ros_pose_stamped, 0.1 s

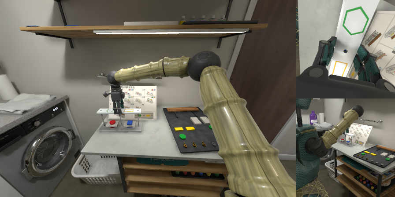R 779 78 163, 0 -1 -100, 98 -19 0, 56. Base. Camera 141 -17 538, 89 -16 -43, -18 -98 0
pose: {position: {x: 0.7791, y: 0.0777, z: 0.1627}, orientation: {x: 0.773, y: 0.634, z: -0.001, w: 0.003}}
gripper: {position: 0.0557}
base: {forward: 0.0000, left: 0.0000, turn_left: 0.000}

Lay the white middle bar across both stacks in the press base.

pose: {position: {x: 0.7787, y: 0.0776, z: 0.1571}, orientation: {x: 0.774, y: 0.633, z: -0.001, w: 0.003}}
gripper: {position: 0.0436}
